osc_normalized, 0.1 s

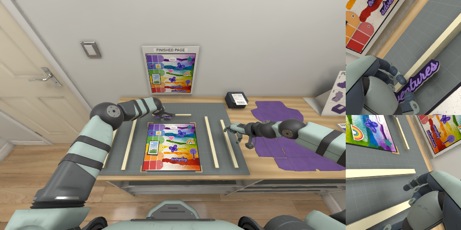R 472 -314 102, -1 0 -100, 84 54 -1, 48, tips 13 -2 104, 12 81 104, 5 37 62, -8 34 55. L 656 66 41, -3 -1 -100, -100 -1 4, 8, tips 14 -24 91, 16 -52 91, 5 -38 53, -8 -35 48. Base. Head 0 50. Camera 133 -2 683, 64 0 -77, 0 -100 0

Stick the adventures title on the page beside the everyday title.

[0.000, 0.000, 0.000, 0.000, 0.000, 0.000, -0.20, 0.000, 0.000, 0.000, 0.000, 0.000, 0.000, 0.000, 0.000, 0.000, 0.000, 0.000, 0.000, -0.135, -0.055, -0.003, 0.000, 0.000, 0.000, 1.00, 0.000, 0.000, 0.000, 0.000, 0.000, 0.000, 0.000, 0.000, 0.000, 0.000, -0.006, -0.004, 0.000, 0.000, 0.000, 0.000, 0.000]
